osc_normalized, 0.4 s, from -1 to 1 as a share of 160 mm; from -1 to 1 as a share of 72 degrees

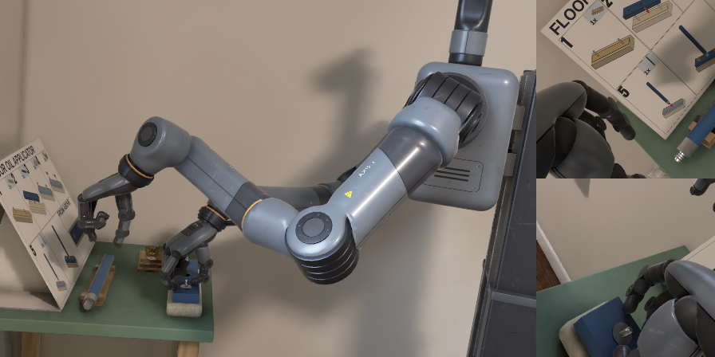R 522 111 49, 0 -1 -100, 66 76 0, 19, tips 17 23 107, 26 73 108, 6 43 72, -13 40 64. L 634 247 169, -1 -1 -100, -100 -7 1, 22, tips 17 -20 123, 26 -73 124, 6 -44 75, -13 -40 67. Base. Camera 93 1247 527, 23 -95 -19, -96 -26 11

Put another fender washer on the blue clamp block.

[0.097, -0.123, 0.263, 0.000, 0.001, -0.074, 0.63, 0.000, 0.000, 0.000, -0.002, -0.015, -0.001, 0.000, 0.003, 0.011, 0.001, 0.002, 0.008, 0.000, 0.000, 0.000, 0.000, 0.000, 0.000, 0.54, 0.000, 0.000, 0.000, 0.000, 0.000, 0.000, 0.000, 0.000, 0.000, 0.000, 0.000, 0.000, 0.000, 0.000, 0.000]
